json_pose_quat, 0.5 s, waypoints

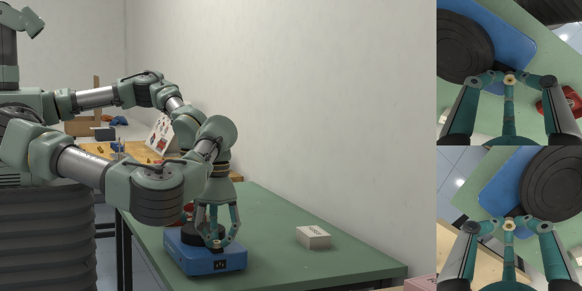R 471 -265 79, 0 -1 -100, 93 37 0, 20, tips 0 -18 146, 15 9 146, -16 9 147. L 461 -82 78, 0 0 -100, -88 47 0, 19, tips 0 19 146, 14 -10 146, -14 -9 146. Base. Camera 114 -1424 489, 29 94 -16, 96 -30 0
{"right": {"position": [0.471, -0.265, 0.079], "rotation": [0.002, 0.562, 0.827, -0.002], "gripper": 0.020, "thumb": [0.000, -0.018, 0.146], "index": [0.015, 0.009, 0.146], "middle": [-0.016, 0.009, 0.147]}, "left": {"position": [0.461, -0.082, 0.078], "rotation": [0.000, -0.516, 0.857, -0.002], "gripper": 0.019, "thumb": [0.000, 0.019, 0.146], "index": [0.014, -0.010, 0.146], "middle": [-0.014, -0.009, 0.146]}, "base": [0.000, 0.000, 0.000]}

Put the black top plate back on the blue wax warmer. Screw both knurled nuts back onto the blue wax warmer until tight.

{"right": {"position": [0.471, -0.265, 0.082], "rotation": [0.001, 0.082, 0.997, -0.001], "gripper": 0.028, "thumb": [0.000, -0.022, 0.147], "index": [0.019, 0.011, 0.147], "middle": [-0.020, 0.011, 0.147]}, "left": {"position": [0.461, -0.082, 0.083], "rotation": [0.001, -0.872, 0.489, 0.000], "gripper": 0.025, "thumb": [0.000, 0.022, 0.146], "index": [0.016, -0.011, 0.146], "middle": [-0.016, -0.010, 0.146]}}
